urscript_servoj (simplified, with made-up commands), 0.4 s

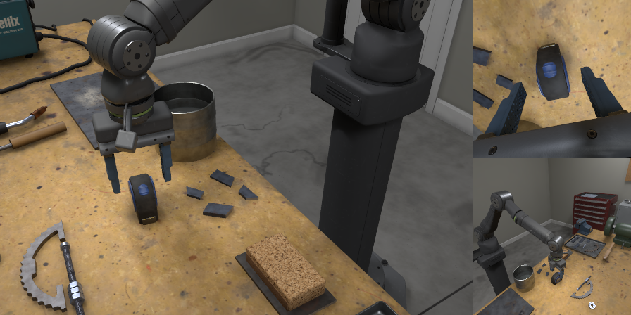R joints 80 53 63 0 64 110, 136 -653 72, 0 0 -100, -17 -98 0, 71. Camera 744 -846 561, -69 42 -59, 52 85 0
servoj([1.3952, 0.9226, 1.1014, 0.0029, 1.1193, 1.9203])
rq_move(91)

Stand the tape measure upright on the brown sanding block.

servoj([1.4035, 0.9707, 1.1264, 0.0053, 1.0433, 1.9087])
rq_move(121)
